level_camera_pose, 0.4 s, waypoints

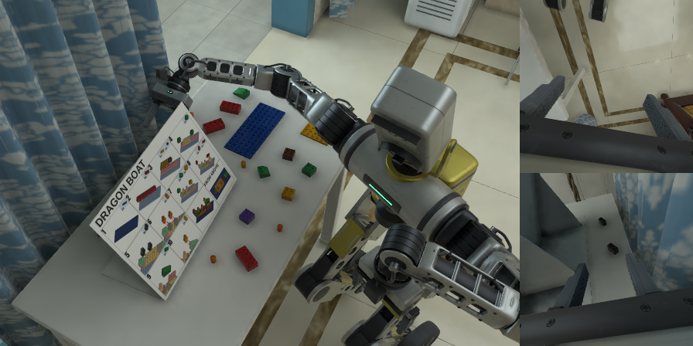R -305 1146 1056, -44 40 -80, -88 0 48, 53. L 223 964 433, 0 100 0, 59 0 -81, 110. Base. Camera 1274, 0 79 61, 100 0 0
R424786514456540420412500548053 L556741358500600500559500419110 B500500500

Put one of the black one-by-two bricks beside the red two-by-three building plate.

R421787502458551425413500549053
